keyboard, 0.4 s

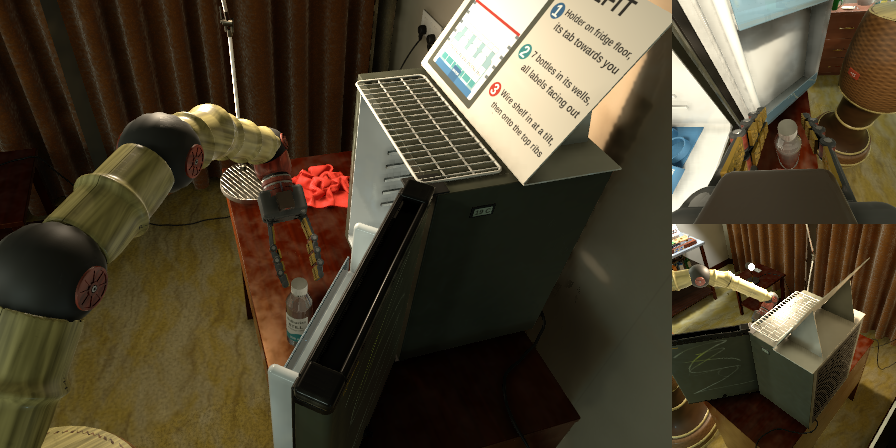R -35 812 703, 29 54 -79, -94 1 -34, 56. Base. Camera 1780, 3 69 72, 100 -5 0

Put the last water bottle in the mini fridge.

> a1 r22 s3 q14
